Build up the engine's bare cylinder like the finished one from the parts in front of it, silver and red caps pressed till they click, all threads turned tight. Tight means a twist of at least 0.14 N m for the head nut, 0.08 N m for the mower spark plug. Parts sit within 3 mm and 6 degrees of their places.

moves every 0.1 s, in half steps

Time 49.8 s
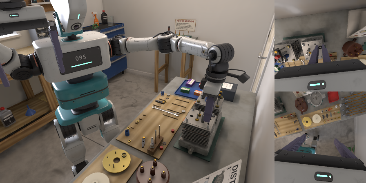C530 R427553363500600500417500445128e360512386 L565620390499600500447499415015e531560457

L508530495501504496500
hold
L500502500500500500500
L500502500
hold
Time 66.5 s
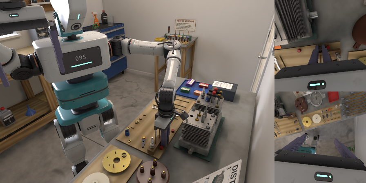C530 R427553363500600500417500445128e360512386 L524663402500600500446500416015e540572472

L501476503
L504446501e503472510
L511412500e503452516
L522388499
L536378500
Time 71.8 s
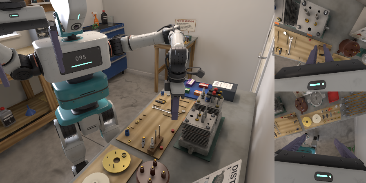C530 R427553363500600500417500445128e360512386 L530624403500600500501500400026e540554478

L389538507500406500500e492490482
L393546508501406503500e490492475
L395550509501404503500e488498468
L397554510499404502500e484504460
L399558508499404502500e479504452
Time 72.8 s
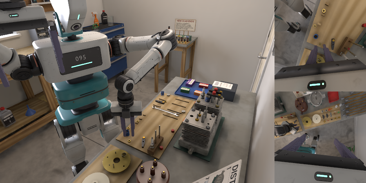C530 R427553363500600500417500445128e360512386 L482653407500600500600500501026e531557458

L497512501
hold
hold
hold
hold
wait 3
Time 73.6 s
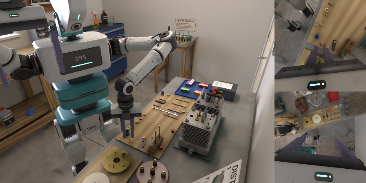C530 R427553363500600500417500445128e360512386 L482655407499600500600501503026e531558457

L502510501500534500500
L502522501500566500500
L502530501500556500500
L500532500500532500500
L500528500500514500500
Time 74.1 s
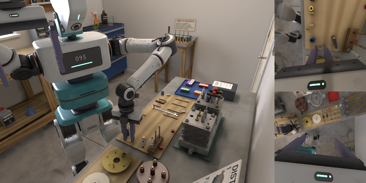C530 R427553363500600500417500445128e360512386 L482661408499600500594501465026e531562456

L501518498498504499474
L500510500
hold
L500500500
hold
hold
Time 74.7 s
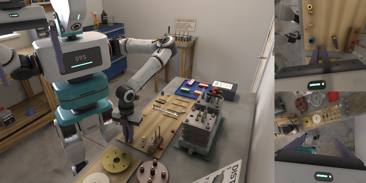C530 R427553363500600500417500445128e360512386 L482663407500600499593500465012e531564456

hold
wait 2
L506480500500490500500e501482504
L515456501502476501500
L538434501502450501500
L561420501500424500500
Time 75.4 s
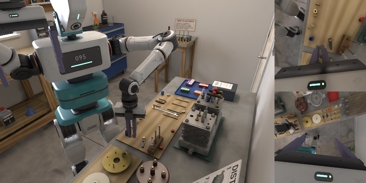C530 R427554363500600500417500445128e360512386 L488652407500600500600500492012e533558460

L580412501500408500500
L591410501503402499500e516454561
L597412501503400499500e511458557
L599416502503398499500e508464554
L603420503500398500500e505470546
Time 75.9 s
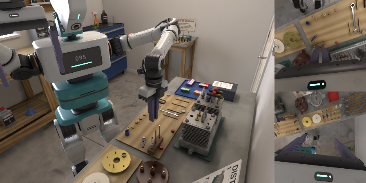C530 R427554363500600500417500445128e360512386 L514628408499600500564501577012e538548477

L606422502501400498500e500474534
L608426501501400498500e498476525
L613430500503400499500e495480513
L616436501503400499500e493484502
L618446502501400498500e491486490
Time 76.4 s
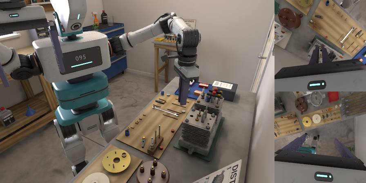C530 R427554363500600500417500445128e360512386 L545609408499600500474500596012e537542483

L621460501501400498500e491494478
L623474500501402498500e490504462
L611504499501412498500
L589534500501422496500
L564566500501424496500
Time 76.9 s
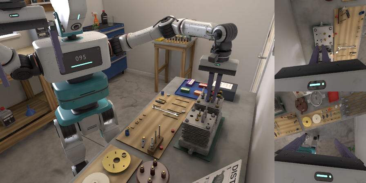C530 R427553363500600500417500445128e360512386 L573608408499600500410499543012e535545473

L543586498501426496500e511550487
L522578499501444498500
L508558501498466499500
L502530501498484499500
hold
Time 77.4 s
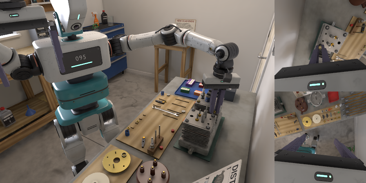C530 R427553363500600500417500445128e360512386 L578624408500600500400500507012e538553472

hold
hold
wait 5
L500502500
L500504500
L500506500
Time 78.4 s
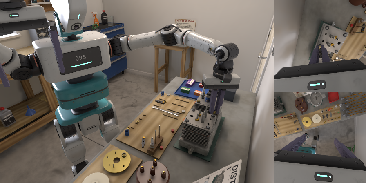C530 R427553363500600500417500445128e360512386 L578624408500600500400500508012e538554472

L500508500
L500508500
L500508500
L500508500
L500508500
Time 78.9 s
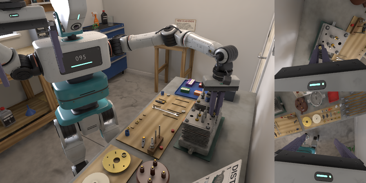C530 R427553363500600500417500445128e360512386 L578626408500600500400500508012e538554472

L500506500
L500506500
hold
hold
hold
L500502500500530500500
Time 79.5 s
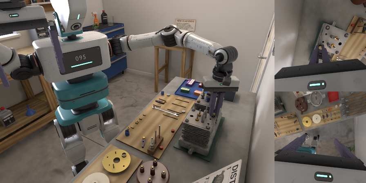C530 R427553363500600500417500445128e360512386 L578627408500600500401500510012e538555472

L500502500500562500500
L500502500500586500500
L500502500500602500500
L500502500500608500500
L500502500500608500500
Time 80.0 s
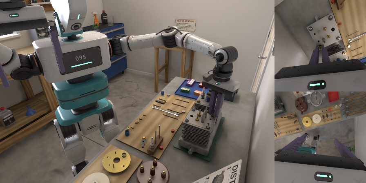C530 R427553363500600500417500445128e360512386 L578627408500600500445500584012e539556472

L500502500500610500500
L500502500500610500500
L500502500500610500500
L500502500500610500500e500500500
L500502500500608500500
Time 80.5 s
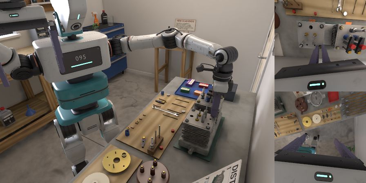C530 R427553363500600500417500445128e360512386 L578627408500600500545500589012e539558472

L500502500500608500500
L500502500500610500500
L500502500500610500500
L500502500500610500500
L500502500500610500500
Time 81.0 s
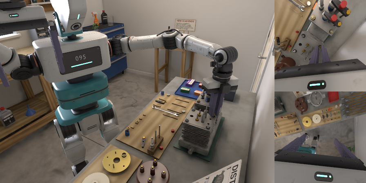C530 R427553363500600500417500445128e360512386 L578627408500600500600500507012e539559473

L500502500500610500500
L500502500500610500500
L500502500500608500500e500498500
L500502500500608500500
L500502500500610500500
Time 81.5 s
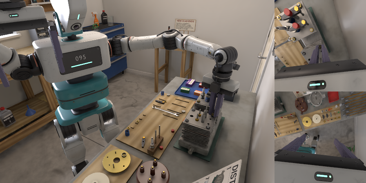C530 R427553363500600500417500445128e360512386 L577627408500600500557500418012e539560473

L500502500500610500500
L500502500500610500500
L500502500500610500500
L500502500500610500500
L500500500500606500500
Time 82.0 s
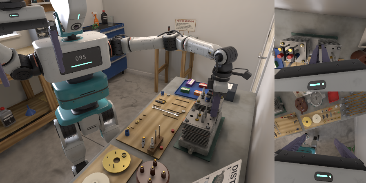C530 R427553363500600500417500445128e360512386 L577627408500600500458500409012e540561473

L500500500500586500500
L500500500500562500500
L500500500500534500500
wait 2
L500500500500500500510
L500500500500500500509
hold
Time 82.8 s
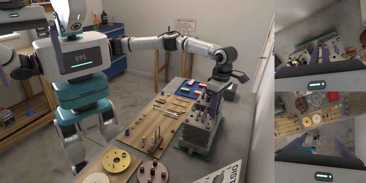C530 R427553363500600500417500445128e360512386 L577627408500600500426500432012e540562474

hold
hold
hold
L500500500500494500500
L500500500500468500500
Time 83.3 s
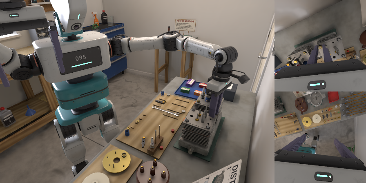C530 R427553363500600500417500445128e360512386 L577627408500600500428500431021e540562474

L500500500500438500500e499492496
L501500498500412500500
L500500500500396500500
L500500500500388500500
L500500500500386500500
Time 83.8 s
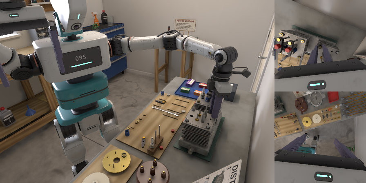C530 R427553363500600500417500445128e360512386 L578627408500600500502500400021e540561473

L498500499500386500500
L500500500500386500500
L500500500500386500500e498494499
L500500500500386500500
L500500500500388500500
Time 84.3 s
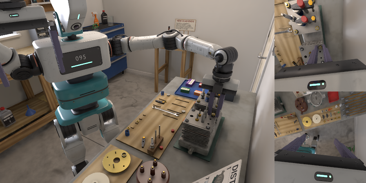C530 R427553363500600500417500445128e360512386 L577627408500600500589500455021e539560473

L501500498500388500500
L501500498500386500500
L500500500500386500500e497490501
L499500502500386500500
L500500500501386498500
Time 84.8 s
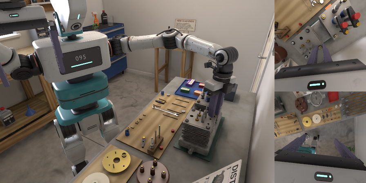C530 R427553363500600500417500445128e360512386 L577627408500600500582500557021e539558472

L500500500501386498500
L500500500500386500500
L502500501500386500500
L500500500500388500500
L500500500500388500500
